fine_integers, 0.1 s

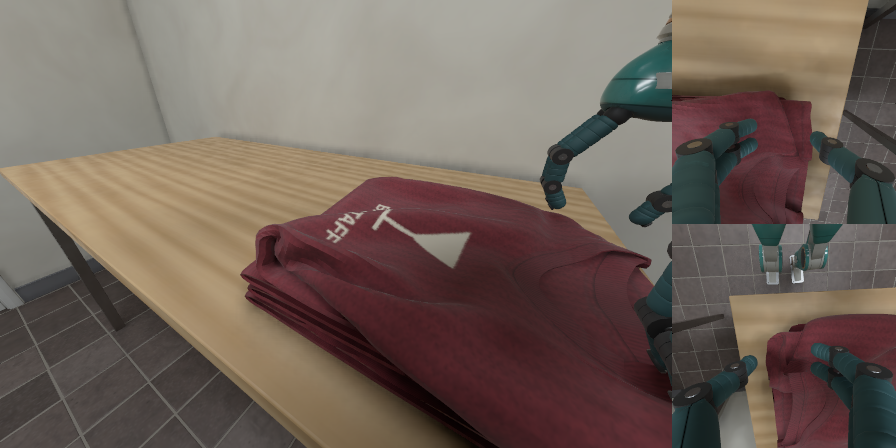R 316 -92 113, 0 7 -100, 2 100 7, 58, tips 0 -38 146, 12 37 147, -12 37 147. L 554 -75 112, -2 7 -100, -1 -100 -7, 57, tips 0 37 145, 12 -37 147, -12 -37 147. Base. Head 32 29. Camera 183 48 220, 75 46 -48, 52 -85 0
31625,-9191,11347,294,31380,1134,5815,0,-3797,14551,1151,3731,14685,-1151,3724,14668,55362,-7546,11162,-30740,180,358,5730,0,3727,14550,1152,-3733,14703,-1151,-3694,14691,0,0,0,5514,4982

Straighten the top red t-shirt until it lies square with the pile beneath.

31624,-9188,11349,294,31381,1132,5843,0,-3776,14555,1152,3693,14681,-1151,3668,14663,55490,-6938,12258,-30741,186,366,6383,0,4146,14549,1152,-4016,14702,-1151,-3994,14691,2,4,-2,5499,4979
